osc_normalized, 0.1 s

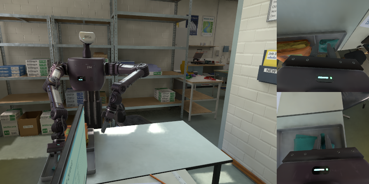R 746 -28 47, 56 11 -82, 19 -98 0, 13. L 562 187 161, 26 -36 -90, 96 17 21, 28. Base. Camera 1583 332 662, -97 7 -24, 7 100 2

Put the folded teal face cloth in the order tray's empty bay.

[0.019, -0.003, 0.047, 0.000, 0.000, 0.000, 0.82, 0.000, 0.000, 0.000, 0.000, 0.000, 0.000, 0.48, 0.000, 0.000, 0.000]
